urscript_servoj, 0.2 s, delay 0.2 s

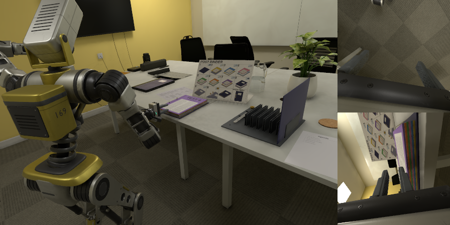R joints 20 12 -40 80 -65 -64 -2, 585 -203 61, 89 -46 -7, -8 0 -100, 24. L joints -22 124 29 116 119 -79 38, 364 301 274, 0 0 -100, 0 100 0, 110. Torso joints 369. Base. Camera -517 -634 548, 86 32 -40, 31 -95 -10
servoj([0.3469, 0.2091, -0.7065, 1.4015, -1.1307, -1.1089, -0.0436]) # right
rq_move(199) # right
servoj([-0.3796, 2.1571, 0.5050, 2.0325, 2.0849, -1.3856, 0.6702]) # left
rq_move(0) # left
set_torso([0.369])
set_base([0.000, 0.000, 0.0000])

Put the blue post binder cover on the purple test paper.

servoj([0.2881, 0.4330, -0.6616, 1.7285, -0.9398, -1.1729, -0.4610]) # right
servoj([-0.3792, 2.1573, 0.5052, 2.0333, 2.0845, -1.3854, 0.6711]) # left
set_base([0.000, 0.000, -0.0001])
